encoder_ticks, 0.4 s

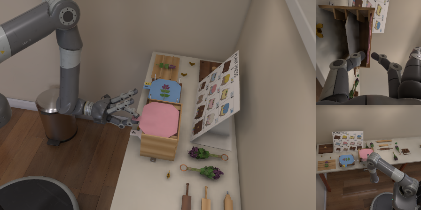R joints 16 69 -5 125 85 -113 50, 475 -371 141, 40 -91 -5, 2 -5 100, 16, tips 0 -21 175, 30 122 160, 0 18 178, -30 125 157. Torso joints 856. Base. Camera -157 -799 1006, 62 32 -71, 53 -85 9
2225,2828,1993,3465,3017,765,2612,16,0,-21,175,30,122,160,0,18,178,-30,125,157,856,0,0,2048

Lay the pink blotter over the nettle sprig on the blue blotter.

2229,2826,1994,3466,3012,766,2610,12,0,-18,175,30,125,157,0,14,178,-30,125,157,856,0,0,2048
